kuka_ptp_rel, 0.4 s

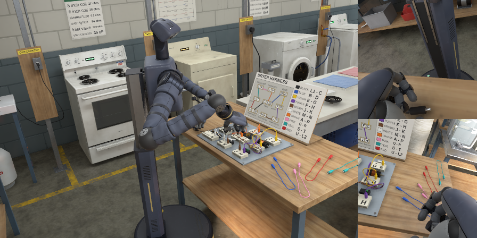R joints -44 54 67 122 99 -81 -1, 320 -432 271, -5 34 -94, 98 17 1, 14, tips 17 27 106, 17 67 108, 7 44 74, -10 41 66, -22 39 60. L joints 25 61 -65 115 91 -74 -75, 227 226 2, -23 13 -96, 51 86 0, 14, tips 17 -27 106, 17 -67 108, 6 -44 73, -10 -40 66, -22 -41 58. Torso joints 817. Base. Camera 11 -1659 865, 5 92 -38, 99 -9 -8

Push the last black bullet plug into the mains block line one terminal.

R: PTP_REL {A1 -0.01, A2 -0.06, A3 0.08, A4 0.09, A5 0.01, A6 -0.04, A7 0.03}
L: PTP_REL {A1 4.13, A2 -2.71, A3 1.55, A4 -0.24, A5 1.96, A6 -4.25, A7 3.33}
L: GRIP(14.3)
L: SET_middle({middle_x 0.6, middle_y 0.0, middle_z 1.3})
L: SET_little({little_x 0.8, little_y 1.1, little_z 1.8})
